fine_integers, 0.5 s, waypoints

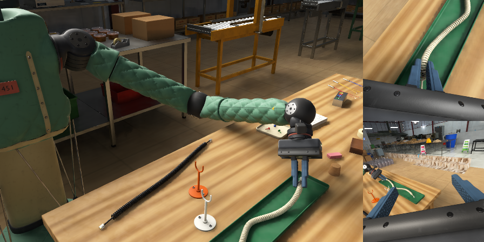R 771 -283 313, 76 64 -7, 64 -76 12, 110. L 958 446 47, 45 -56 -69, -89 -34 -31, 12. Camera 1237 -243 584, -66 59 -46, 67 74 0
77078,-28284,31310,-18844,-8172,-18325,11000,95821,44562,4664,21504,-16951,11354,1213

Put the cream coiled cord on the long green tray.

77081,-28282,31292,-18834,-8168,-18335,11000,95873,45613,2861,21556,-16945,11348,0
